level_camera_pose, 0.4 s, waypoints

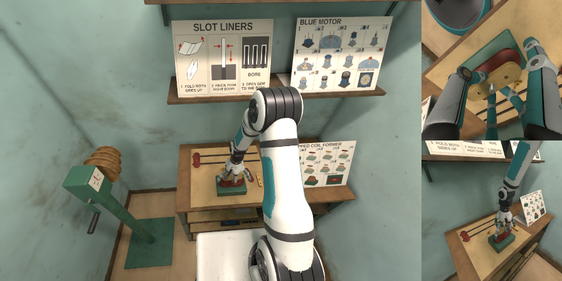R 128 858 504, 0 100 -1, -7 1 100, 30, tips 0 -25 147, 89 -29 145, 13 17 146, -13 18 145, -89 -29 145. Base. Camera 1805, 0 74 67, 100 0 0
R532715376500600499493501600030t500500500i500500500m500500500r500500500l500500500 B500500500

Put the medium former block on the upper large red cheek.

R532722376500600499493501600015t500518491m498486494r500487495
